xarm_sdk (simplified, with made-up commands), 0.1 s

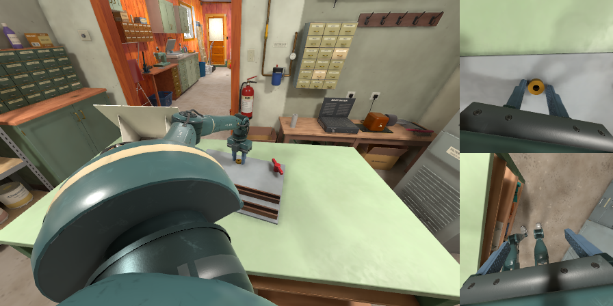R 379 -171 1079, 0 0 -100, 0 -100 0, 110. L 413 647 873, 0 0 -100, 48 -88 0, 40. Base. Head 63 35. Camera 70 78 1389, 37 72 -58, 89 -46 0
right.set_servo_cartesian([379.4, -171.2, 1078.8, -180.0, 0.0, 0.0])
right.set_gripper_position(850)
left.set_servo_cartesian([413.1, 646.6, 873.3, -179.9, -0.1, 28.5])
left.set_gripper_position(312)
base.move(0.0, 0.0, 0.0)
head.move(62.7, 35.4)

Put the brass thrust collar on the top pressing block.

right.set_servo_cartesian([379.3, -171.2, 1078.8, -180.0, 0.0, 0.0])
left.set_servo_cartesian([412.6, 647.9, 873.3, -179.9, -0.1, 28.5])
left.set_gripper_position(134)
base.move(-0.2, 0.0, 0.0)
